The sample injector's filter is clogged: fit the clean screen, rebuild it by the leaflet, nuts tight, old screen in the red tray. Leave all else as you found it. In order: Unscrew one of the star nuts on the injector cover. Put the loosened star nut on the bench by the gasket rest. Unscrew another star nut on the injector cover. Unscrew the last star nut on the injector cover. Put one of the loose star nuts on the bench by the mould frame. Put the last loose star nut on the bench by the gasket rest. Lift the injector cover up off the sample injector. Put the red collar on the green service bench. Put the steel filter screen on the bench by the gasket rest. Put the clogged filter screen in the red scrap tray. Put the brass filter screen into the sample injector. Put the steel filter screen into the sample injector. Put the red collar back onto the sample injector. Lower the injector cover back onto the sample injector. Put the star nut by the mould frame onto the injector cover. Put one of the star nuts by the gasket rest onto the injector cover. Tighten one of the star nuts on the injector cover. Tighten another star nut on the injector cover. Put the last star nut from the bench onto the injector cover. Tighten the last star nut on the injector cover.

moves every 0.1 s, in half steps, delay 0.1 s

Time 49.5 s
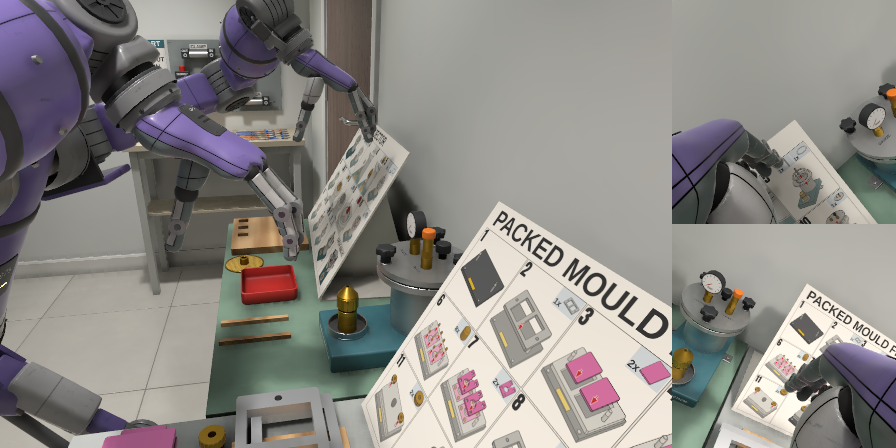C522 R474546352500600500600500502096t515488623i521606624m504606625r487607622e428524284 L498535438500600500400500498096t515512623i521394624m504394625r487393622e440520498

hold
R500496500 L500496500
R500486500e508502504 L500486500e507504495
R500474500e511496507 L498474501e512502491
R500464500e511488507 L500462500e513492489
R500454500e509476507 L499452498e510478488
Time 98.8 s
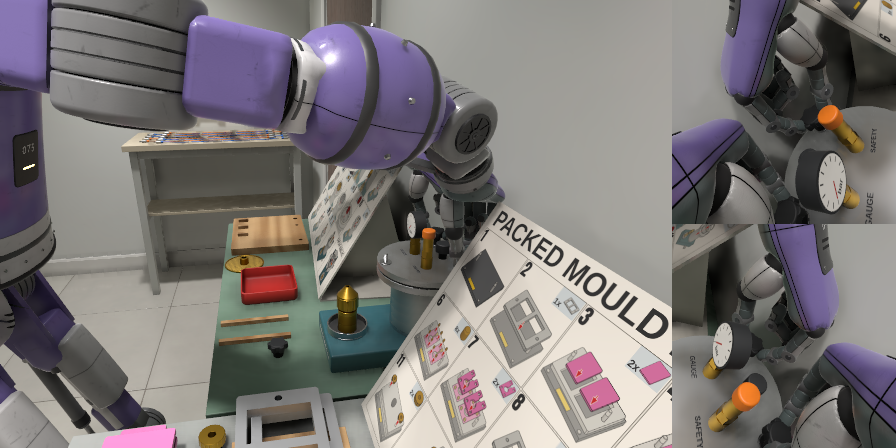C522 R542566386508600497550498587007t518532624i515566625m507543568r490540560e465502331 L538567411505599513418497557010t514471624i516436625m506456569r490460560e460523467

L502500499500466500500t505474491i503525490m500500497
Rm500500497r500501498 L501500497500466500500t505470488i503529487m500500497r500499497
L502500499500468500500i506528488m500500497
L502500499500478500500i506529488m500499498r500499498
R499504503500498500500m500501499r500502499 Lt506465485i507533484m500499498
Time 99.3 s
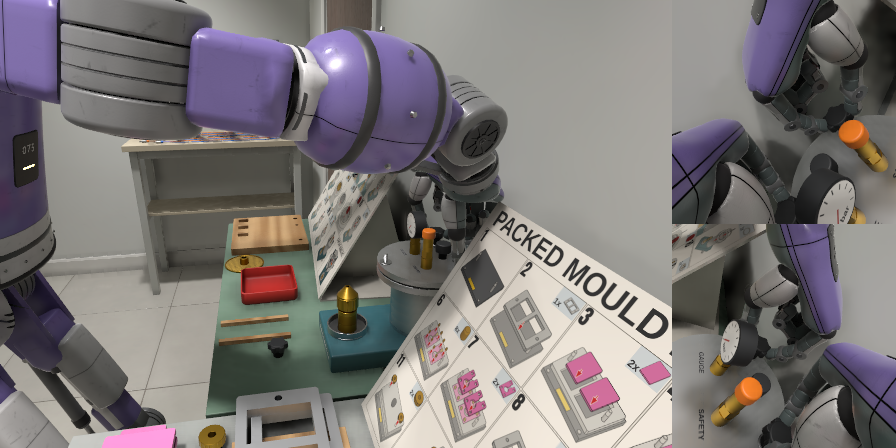C522 R542566386509600498544498590007t518532624i515566625m507543564r490541557e466504332 L538567411501599514405497530010t515471624i515436625m506456564r490458556e460524464

Lt507461482i508536481r500499500
Lt507457478i508540477
Rt501533484i507463482 Lt505465484i506533483
Rt500512496i502486496 Lt502487496i502512496
Rt500499500i500501500r500499500 Lt500501500i499500500
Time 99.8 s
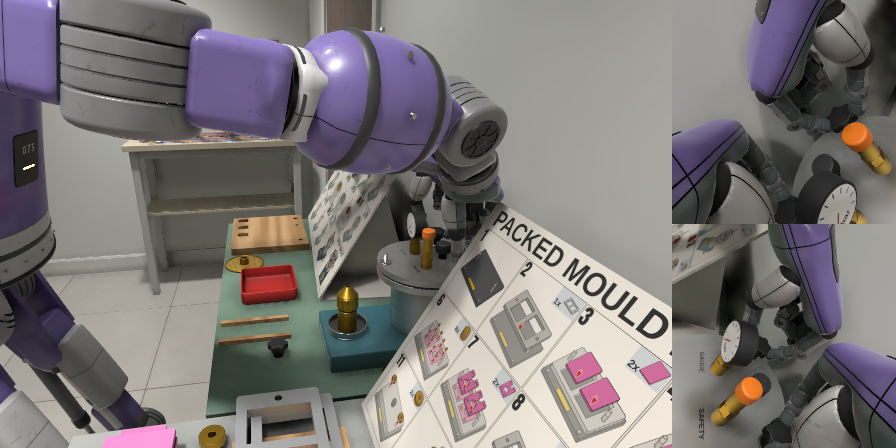C522 R542566386509600498543498590008t517532624i515566625m507544563r490543556e465504332 L538567411501599514404497528010t515471624i516436625m507455562r490457556e460524463

Ri500502500 Lt500502500i499499500
Rt500499500i500502500 Lt500502500i500498500
Ri500502500 Lt500501500i500498500
Rt499494500i500505500m500499502r500500502 Lt500505500i500495500m500501502r500501501
Rt498491500i500507500m500499506r500499505 Lm500501506r500502505
Rt498491500m500499507r500499505 Lm500500507r500501505
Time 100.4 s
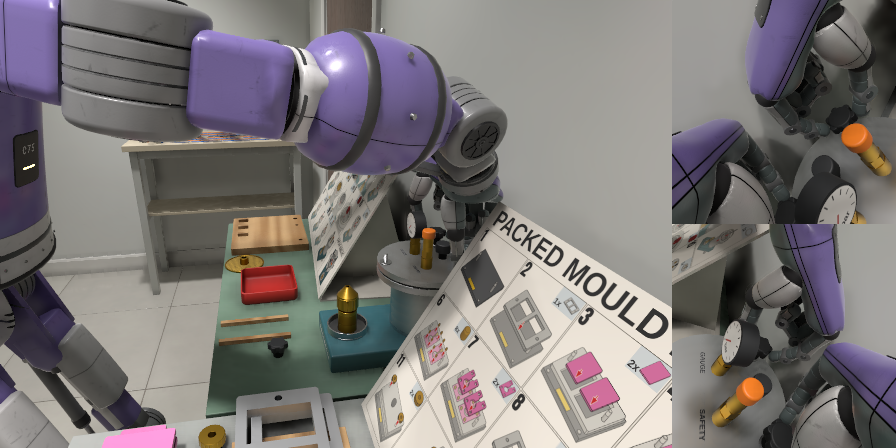C522 R542567386509600498543498590014t517528624i515570625m507544563r490542556e466504332 L538567411501599514404497529017t514476624i515432625m507456563r490457556e460524463

Rt498497500i500501500m500500506r500499506 Lt501501500m500500506r500501506
R502500495500504500500i500497500m499500505r500499505 L497500499498502501500i500499500m500500506r500501505
R512500474497516499500r500499504 L485500488488510502500m500501504r500501504
R518500451495530498500t500501500m500501503e494478472 L469502480478520504500m500500502
R500500449495540498500r500500501e488462451 L458502490474524505500m500500501r500500501
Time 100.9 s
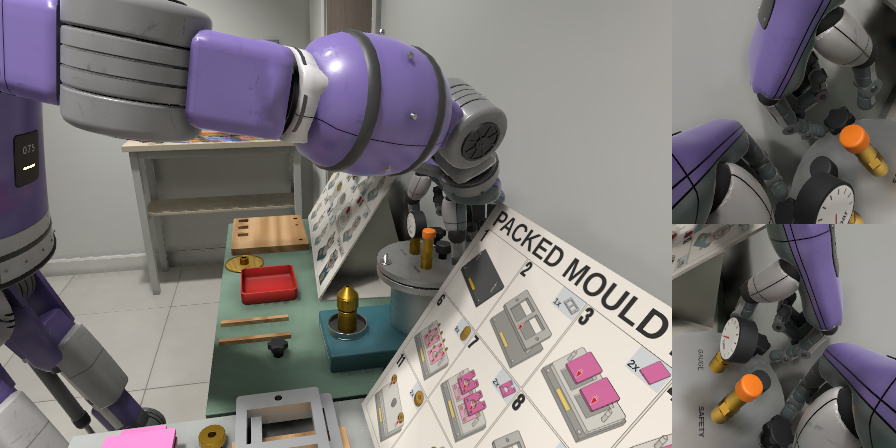C522 R543567385509600497547499588022t515521624i515573625m506543573r490540565e465504332 L537567409500599511405497531021t515479624i515428625m507457573r490460565e460525464

R476500469497542497500e486450445 L460500506478520504500m500500501r500500501
R475502507500540500500e497456480 L491502516494506500500
R489500540507536506500e510470520 L524500519509494495500
R493500550516524515500 L532500524523484492500
R479502546522512520500i501502501 L523502538528480490500
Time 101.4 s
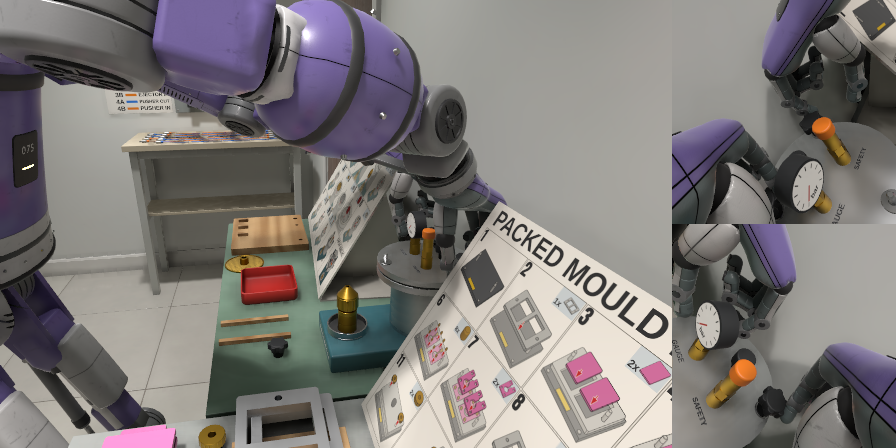C522 R541567379507599492575500567020t515521624i514570625m507544574r490540566e464494325 L532567409500600500409500542020t515479624i516431625m507457574r490460566e457528471

R461504532519506516500 L497502544524482491500i498500500
R453498511510504509500i502492500 L477498536515488494500
R469480497501504502500i502489499 L480480520504496499500i499505500e496490523
R493466492494504496500i501489499 L491464499494504502500i500506500
R523472470483508489500 L489470466483512506500
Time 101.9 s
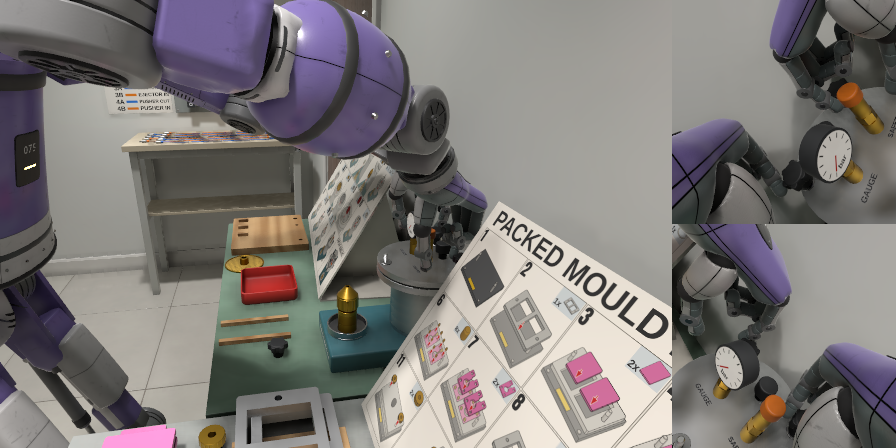C522 R534566386498600504580500560022t515521624i515574626m507544574r490540566e463493323 L532566418505599516405500531022t515479624i514426625m507457574r490460566e456527473

R538496447475512486500i500501500 L478496440474518512500i501501500
R530518459477512485500i499503500 L481518456474518512500
R512532487486508490500e510498520 L498532488481514507500
R504528522498496501500e512508527 L521528511496502501500
R508510540512486508500 L537512518511492496500
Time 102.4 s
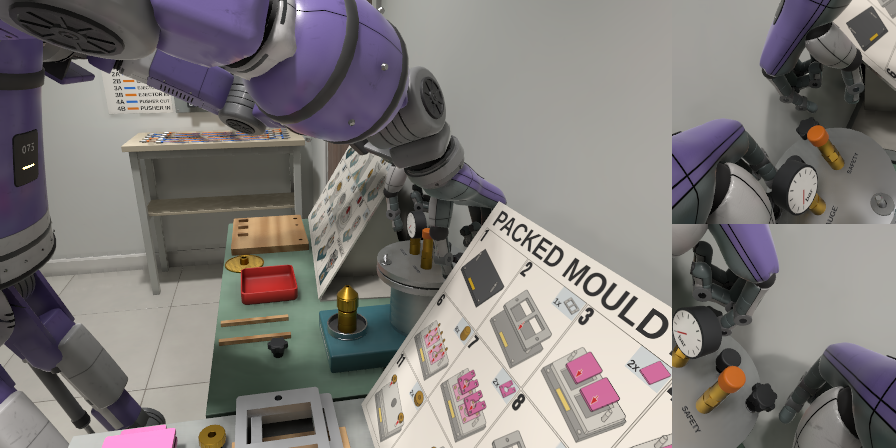C522 R540566377507599488584500554021t515522624i515571625m507544574r490540566e464489325 L529565408499600498410500544021t515479624i515429626m507457574r490460566e456528473

R498500541520482514500 L536498523522484490500
R482502537526486518500i501501500 L522500537527480488500i498496500
R463500527520494514500 L498500546524482491500
R456496508512500508500i503491499 L475496537515488494500i498503499
R467478497501504502500i502489499 L478480521504496499500i499505499
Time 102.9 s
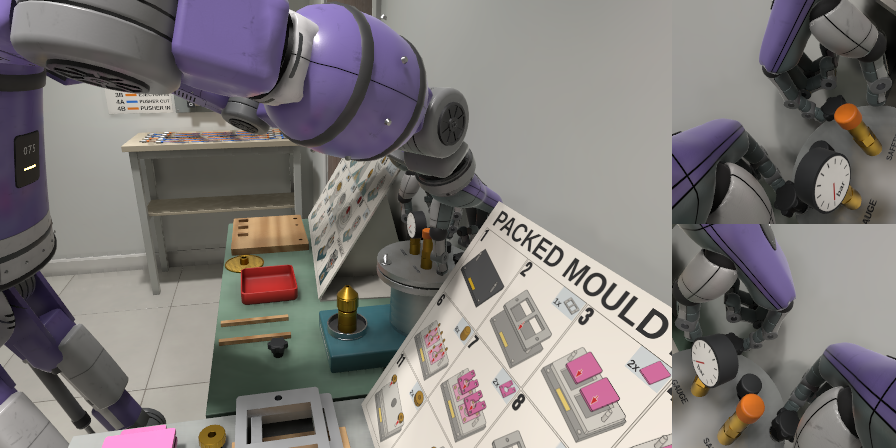C522 R538567386498600503579500561025t515522624i514580626m507544574r490540566e464495326 L535567414505599514406500534024t515479624i515423626m507457574r490460566e458527470

R491466493494504496500i501488499e498460494 L491466499494504502500i500505499
R521472471482508487500 L491470465483512506500i501502500
R538494447475512484500i499501500 L478494440474518510500e500502494
R528520460477512485500 L481520456474518512500
R512534487486506490500 L498532488481512507500
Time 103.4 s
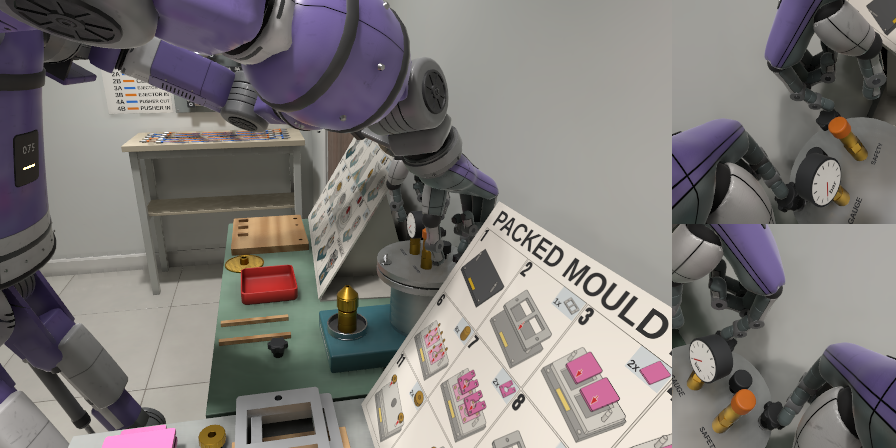C522 R538562380504600494583500556020t515522624i516568625m507544574r490540566e463487324 L530562411502600505408500539021t515479624i515428625m507457574r490460566e457526473

R506528521498496501500 L521528511496502501500
R508510540512486508500i500501500 L539512518509492497500
R499500539520484514500 L534500524522484490500
R482502537526486518500i501501501 L520502535528480490500i498497500
R462500525520494514500 L494502543524482491500
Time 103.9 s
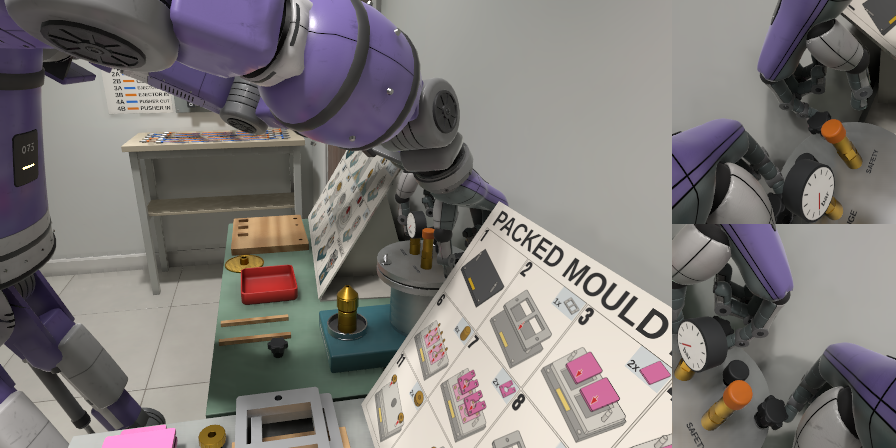C522 R541567382503600495581500559023t515522624i514575625m507544574r490540566e465492328 L535567410502600505408500539022t515479624i516427625m507457574r490460566e457526470

R454496508511500507500i502492500e489486470 L475496537515488494500i499504500
R469480497500504500500i502489499 L480480520504498499500i500505500
R491466493494504496500i501488499 L493464498492506503500i500504500
R520474469483508489500i501493499 L489472464481512507500
R540494447475512484500i499500500 L478494440476518509500
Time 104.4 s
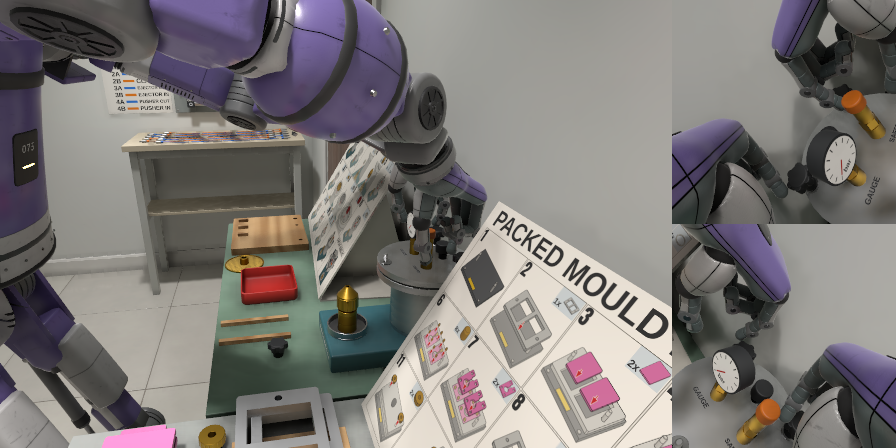C522 R534563385499600503580500560020t515522624i516570625m507544574r490540566e463489324 L532563417505599514406500533021t515479624i515428626m507457574r490460566e457525474

R529516457477512485500i499503500 L481518454476518511500i501500500
R511532490486506490500 L498532488482512509500
R506528521498496501500i500502500e509528518 L522528509494502502500
R508512540512486508500 L539510518509492495500
R498502539521484516500 L534500524522484490500
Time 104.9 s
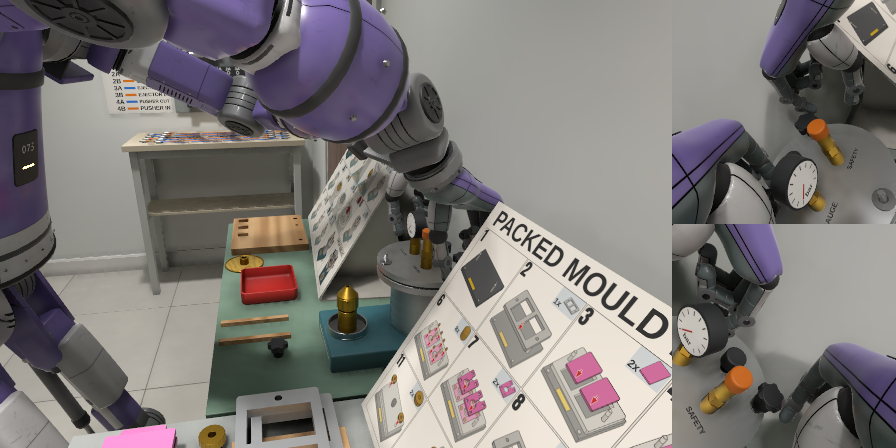C522 R540566379507599488584501555021t515522624i515571625m507544574r490540566e465488327 L531567409499600498410500543021t515479624i516429625m507457574r490460566e456528472

R480500539526486518500 L520500535530480489500i498499500
R464500524520494514500 L494500541524482491500
R455496506511500507500i502492499 L475496535515488494500
R466480495500504500500i502490499 L480478520504496499500i500505499e495492527
R490466491494504496500i501489499e497456492 L492464501494506502500i500506499e503482518
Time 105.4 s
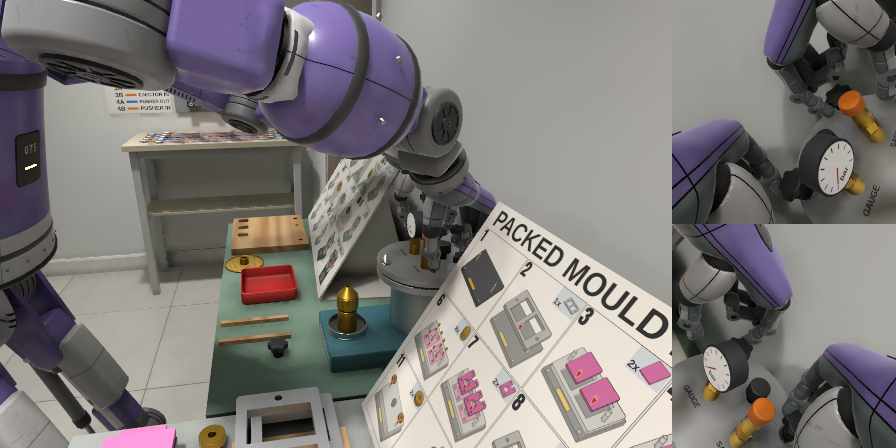C522 R536567386497600505579500561025t515522624i515579626m507544574r490540566e464494324 L534567417505599516405500531023t515479624i514424626m507457574r490460566e457527471

R520472469483508489500i500492499e500458504 L489470466483514506500i500503500e503490503
R540492447475512484500i499499500e501470508 L478494440474518510500i500500501
R530520459477512485500i499503500 L481520454474516510500
R512532487485508488500 L497534486479512508500
R504528522497496499500 L521528511496502501500
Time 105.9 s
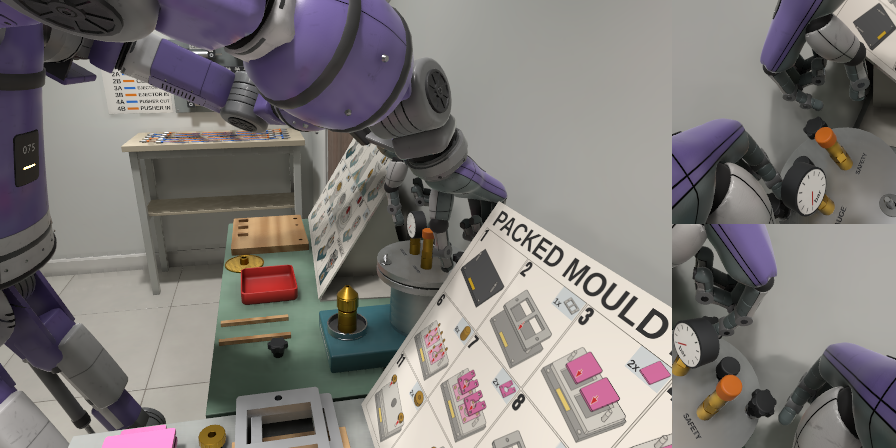C522 R540563377506599490584500554020t515522624i515569625m507544574r490540566e464486325 L529563408501600501409500541021t515479624i515428626m507457574r490460566e456527473

R509510541512486508500 L539510518511492496500i500500499
R500502540521482516500 L536500523523484492500
R482502537526486518500i501501501 L523500538528480490500
R462500525520494514500 L495500544524482489500
R453500507512500508500i502492500e488490468 L475498535516488492500
